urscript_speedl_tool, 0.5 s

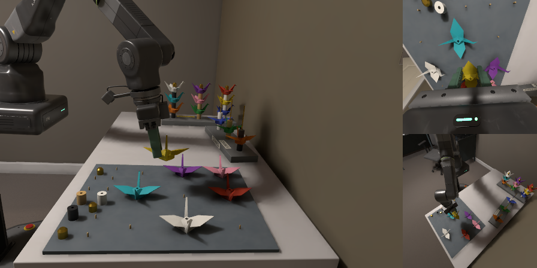R -91 257 655, 20 98 2, -12 0 99, 35. Base. Camera 381, 2 31 95, 100 -7 0

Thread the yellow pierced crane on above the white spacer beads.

speedl(in_tool([-0.111, 0.214, -0.033, -0.02, 0.00, -0.04]), a=5)
rq_move(175)
set_base([0.000, 0.000, 0.000])
